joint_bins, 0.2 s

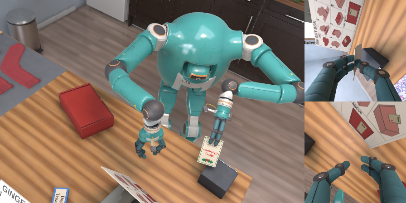R joints 103 57 -54 71 86 -100 117, 629 -235 160, 5 5 -100, 16 -99 -5, 26, tips 0 -22 145, 12 21 147, -12 21 147. L joints 104 54 -70 125 -144 79 -97, 566 21 181, 78 -24 -58, -56 15 -82, 0, tips 0 6 144, 12 -7 146, -12 -6 146. Torso joints 393. Base. Camera 1273 -334 1128, -68 8 -72, -1 99 12

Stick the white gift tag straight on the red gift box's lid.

128 128 128 128 128 128 128 53 128 128 128 128 128 128 128 128 128 141 88 124 100 126 161 146 0 128 128 128 128 128 128 128 128 128 128 128 128 128
